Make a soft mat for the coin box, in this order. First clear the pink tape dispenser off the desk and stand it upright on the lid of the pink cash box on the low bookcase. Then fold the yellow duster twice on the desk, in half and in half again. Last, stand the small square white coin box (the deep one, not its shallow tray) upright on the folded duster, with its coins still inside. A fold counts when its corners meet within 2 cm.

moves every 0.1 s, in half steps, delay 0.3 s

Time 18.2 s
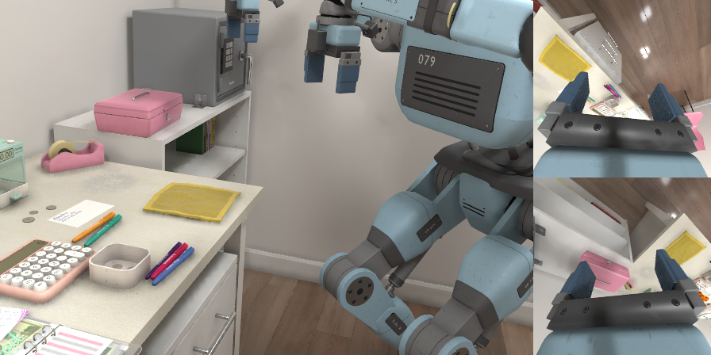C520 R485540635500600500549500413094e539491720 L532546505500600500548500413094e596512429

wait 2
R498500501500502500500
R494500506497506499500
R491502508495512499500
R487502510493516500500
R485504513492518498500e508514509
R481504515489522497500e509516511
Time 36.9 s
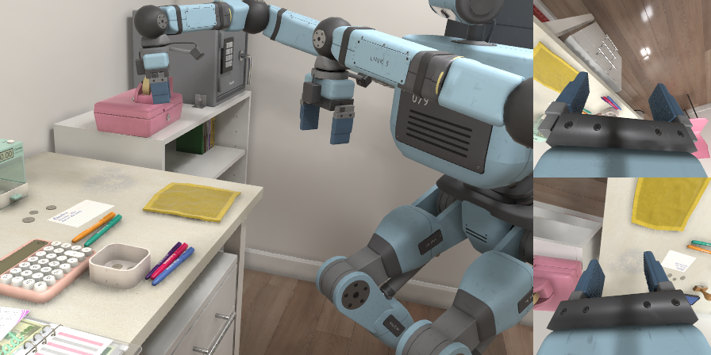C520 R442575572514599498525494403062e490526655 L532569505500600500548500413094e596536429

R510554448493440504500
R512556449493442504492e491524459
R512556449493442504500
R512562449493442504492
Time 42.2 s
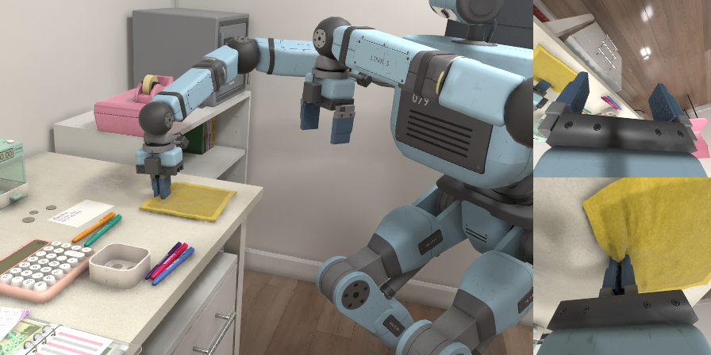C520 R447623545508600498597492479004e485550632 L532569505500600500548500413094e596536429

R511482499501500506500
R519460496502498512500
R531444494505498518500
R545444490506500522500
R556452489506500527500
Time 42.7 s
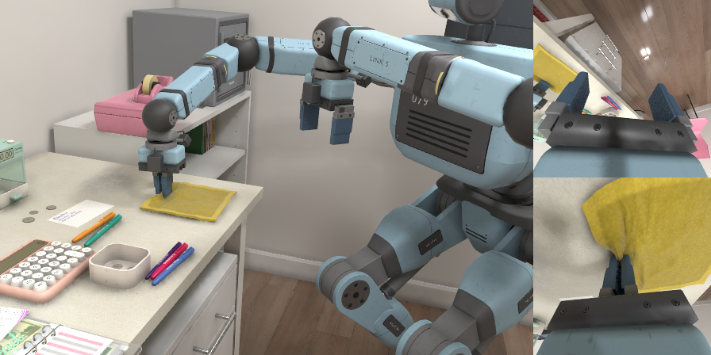C520 R449619544503600499598497480004e486547634 L532570505500600500548500413094e596536429

R560462489506500531500
R565474488507500533500
R562494488508500534500e507460473
R558516488509500536500
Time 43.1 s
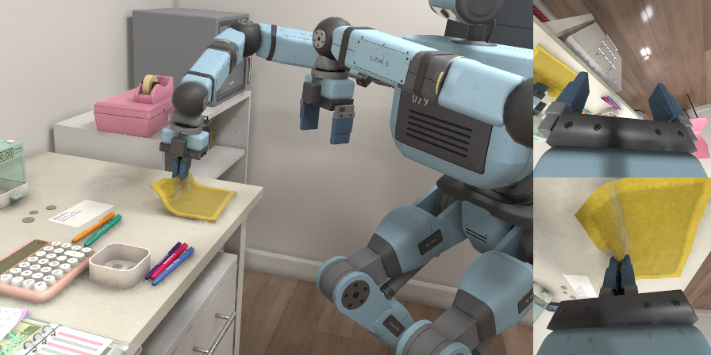C520 R461608542483598503596517480004e486536636 L532569505500600500548500413094e596536429

R551528489509500536500
R545532490506500535500
R534534492506500531500
R527536494506500527500
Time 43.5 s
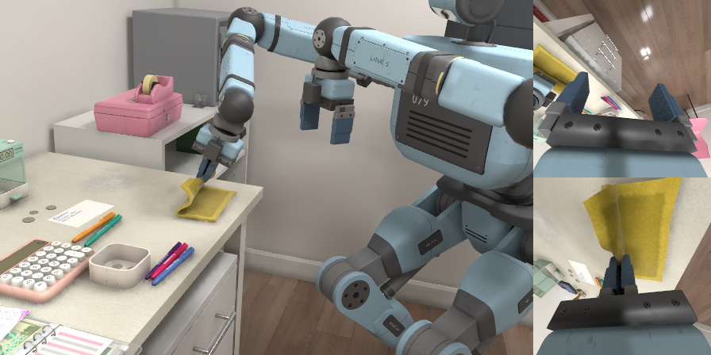C520 R474610540457590509588544482004e488530628 L532569505500600500548500413094e596536429

R519530496505500520500
R511522499503500514500
R506512499
hold
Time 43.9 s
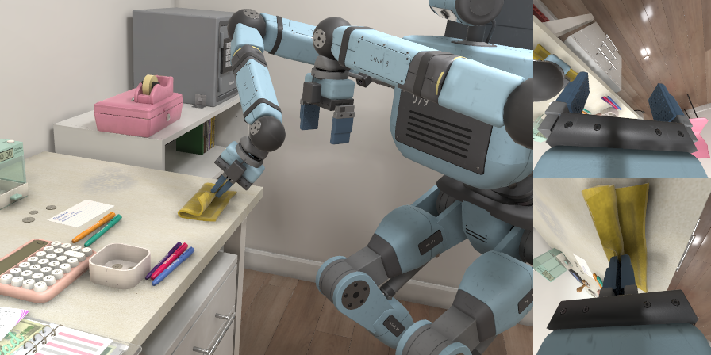C520 R480617538440579512577562484004e489532618 L532569505500600500548500413094e596536429

hold
hold
R500500500501500502520
hold
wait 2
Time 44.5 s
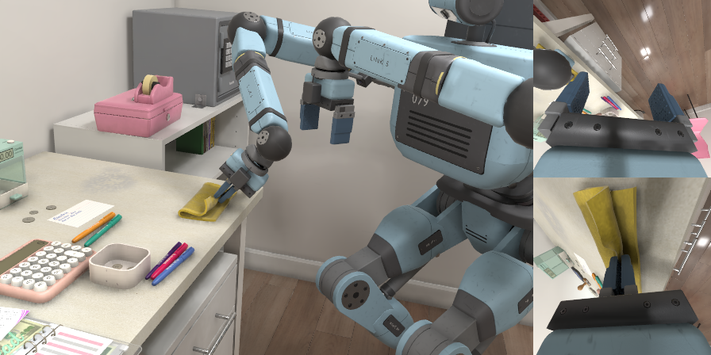C520 R480618538438577513575564484004e489533616 L532569505500600500548500413094e596536429

hold
hold
R504496500
R514490497e503488494
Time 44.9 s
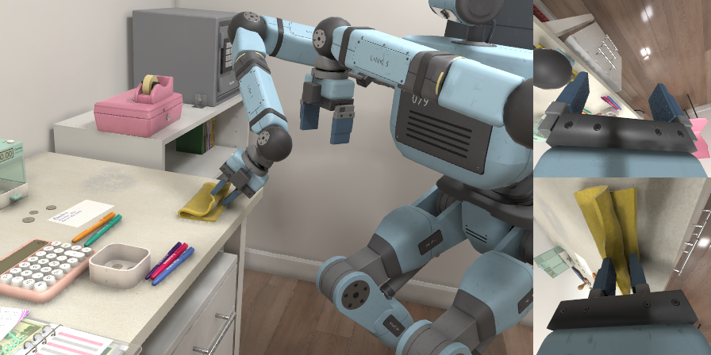C520 R480618538437576513575564485024e489533616 L532569505500600500548500413094e596536429

R525480495499506498500e505486488
R533470493498516497500e505486488
R530462497498530492500e504490491
R521458500495544487500e502494496
R509462499491554484500
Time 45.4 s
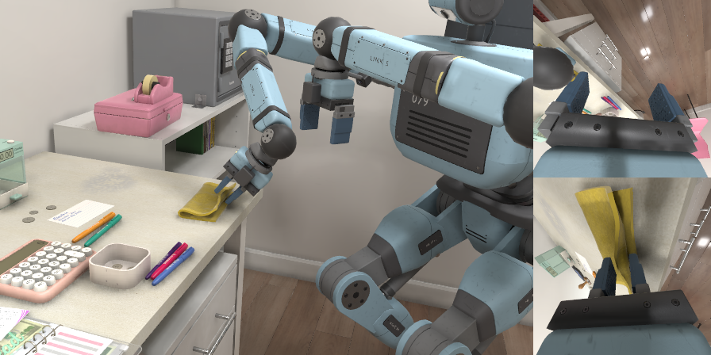C520 R484615537438577515575564482024e490530614 L532569505500600500548500413094e596536429

R500470496490558483500
R489484488488558484503
R480496481488556486500e498520492
R474504475486556487505e499522489
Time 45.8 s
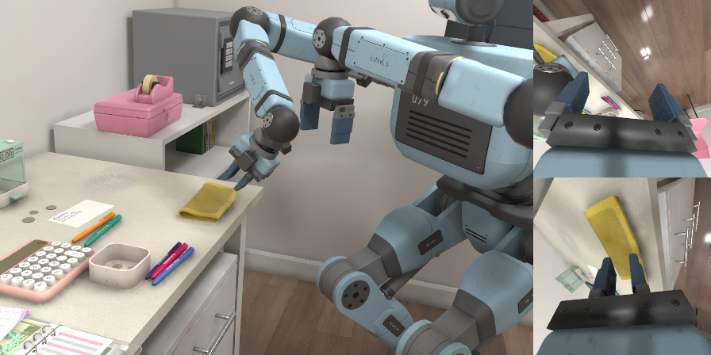C520 R488607537454584530569555453024e490531614 L532569505500600500548500413094e596536429

R472508472482556489500e498530488
R471512470482556492500e498534488
R470512469483556494500e499528491
R470512469482558497504e499528491
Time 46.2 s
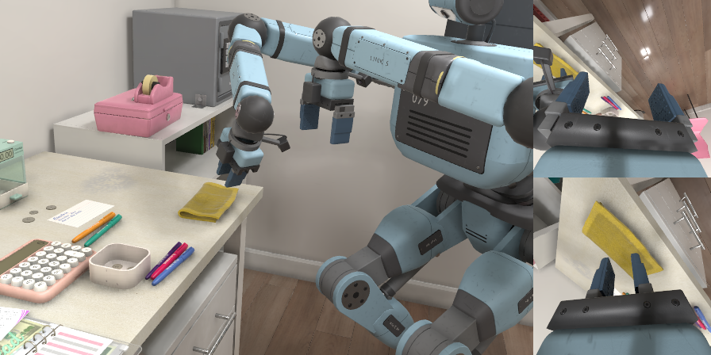C520 R484606532479591536547542422029e489536612 L532569505500600500548500413094e596536429

R468512468480558498500e499528494
R469520470481552499500e500526496
R473534474483544503500e500528496
R482538480488532502500e500526496
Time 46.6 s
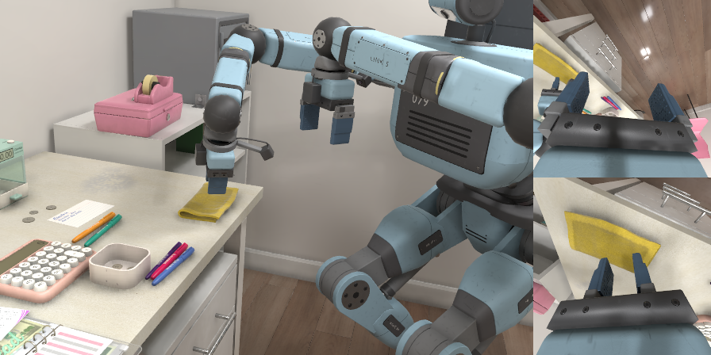C520 R477609525497596528509528404033e489543609 L532569505500600500548500413094e596536429

R491534492494516501500
R497522499
R502510499
hold
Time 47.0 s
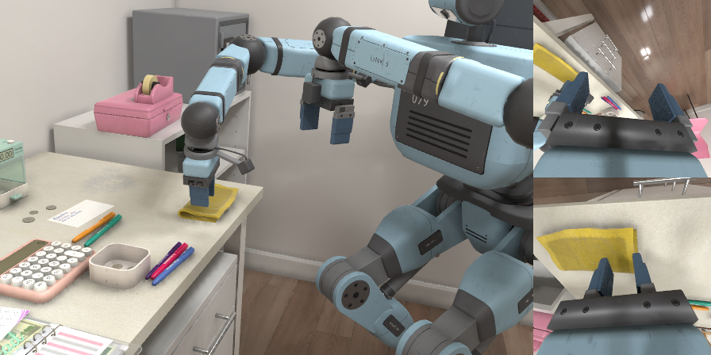C520 R472615520503598517480518404033e489548608 L532569505500600500548500413094e596536429

hold
hold
R499506498
R499514498499502498500
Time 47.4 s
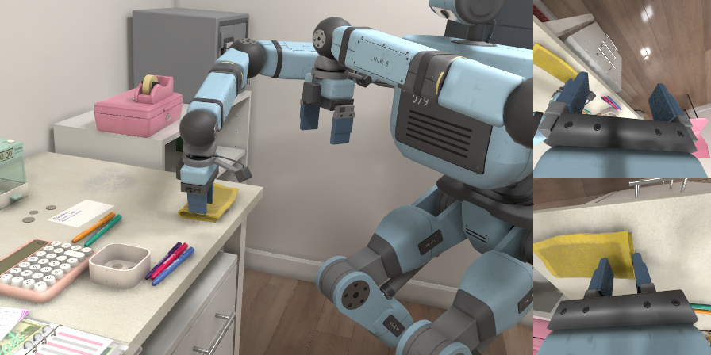C520 R472617520503598517480517404033e489549608 L532569505500600500548500413094e596536429

R500520496
R498520497
R499518498
R500516500
hold
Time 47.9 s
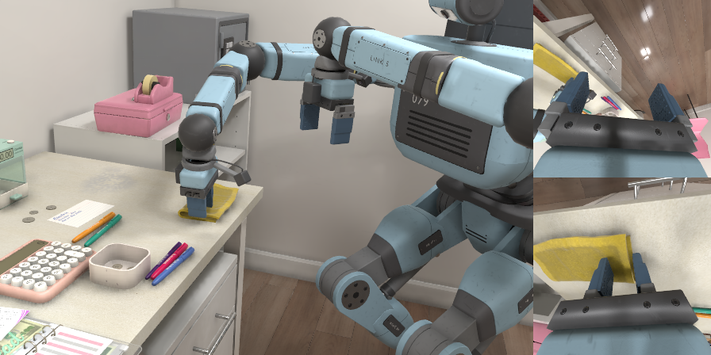C520 R472621519504599517479517404033e489551607 L532569505500600500548500413094e596536429

hold
R500504500500500500494
hold
hold
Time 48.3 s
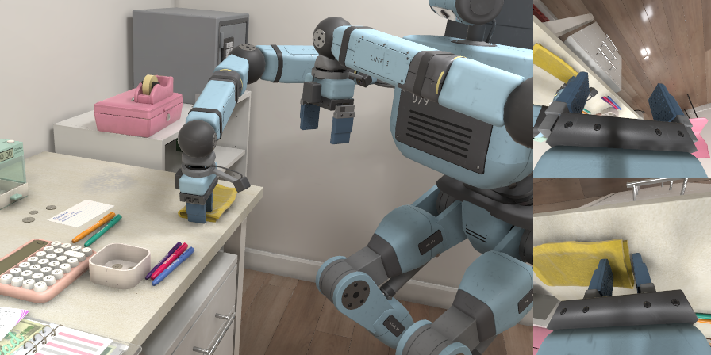C520 R472623519504599517479517404033e490552607 L532569505500600500548500413094e596536429

hold
R500504500500500500494
hold
R500504500500500500497
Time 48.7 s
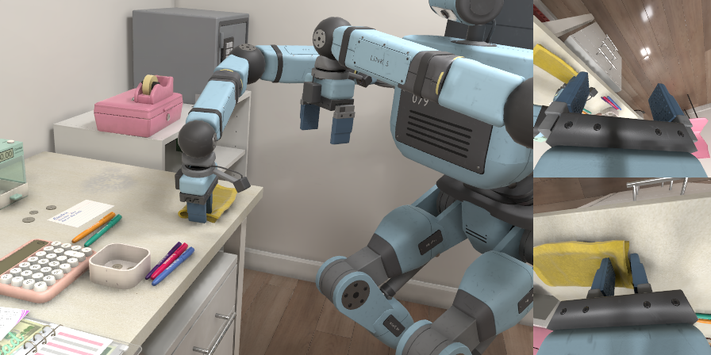C520 R472623519504599517479517404027e490552607 L532569505500600500548500413094e596536429

hold
R500504500500500500494
hold
R500504500499500498495
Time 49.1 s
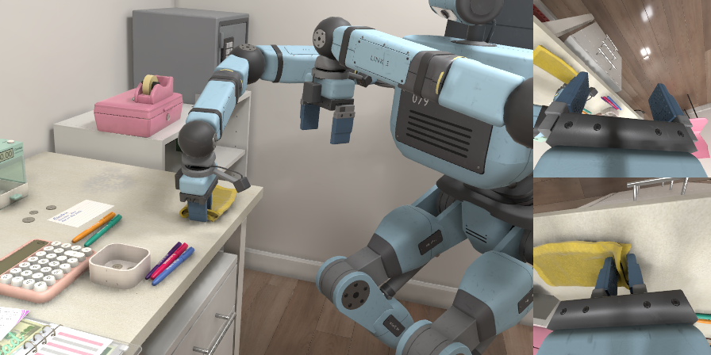C520 R472623519504598517479517404019e490552607 L532569505500600500548500413094e596536429

hold
R500506500500500500497
hold
hold
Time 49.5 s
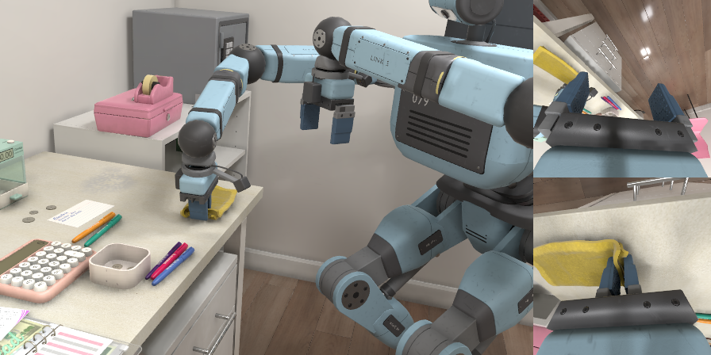C520 R472622519504599517479517404010e490552607 L532569505500600500548500413094e596536429

hold
R499498503496500500497
R501488506489500501500
R503474514484502504500
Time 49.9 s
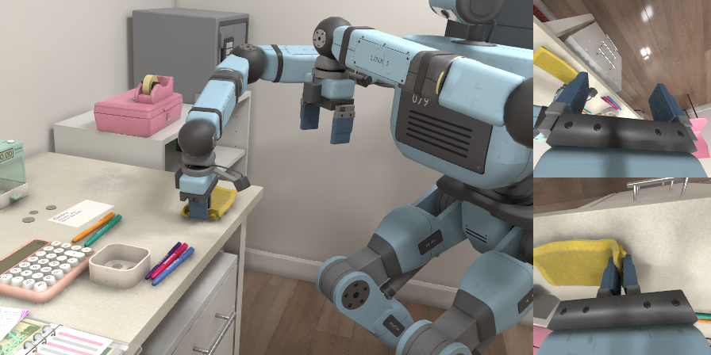C520 R472622519504598517479517404008e490552607 L532569505500600500548500413094e596536429

R504456523478502506500e486472568
R508446534472500507500e485470587
R510448545469500506500e488478599
R509456552471500505500e493486605
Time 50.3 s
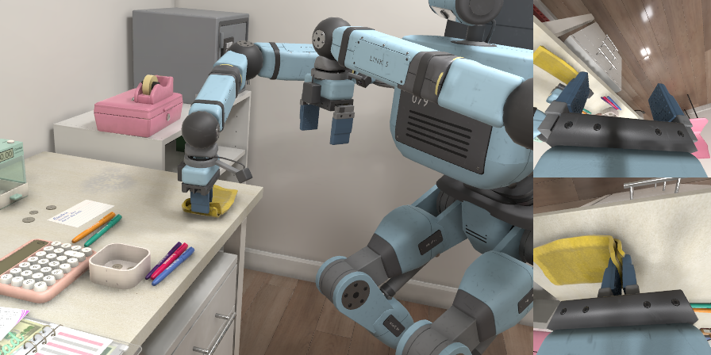C520 R473617522501600505478506403007e487549617 L532569505500600500548500413094e596536429

R509462557473500506500e500488604
R512478558472500507500
R511492556467500507500
R510512554465500506500
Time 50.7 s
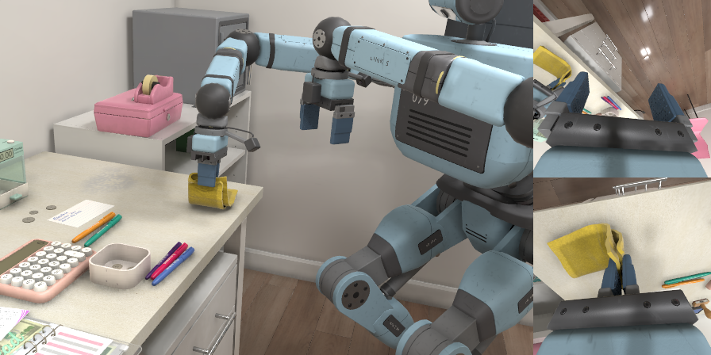C520 R475607533496599484478483404006e486545639 L532570505500600500548500413094e596536429

R510526550465500506500
R508532542467500507500
R505534534471500505500
R506536527473500506500
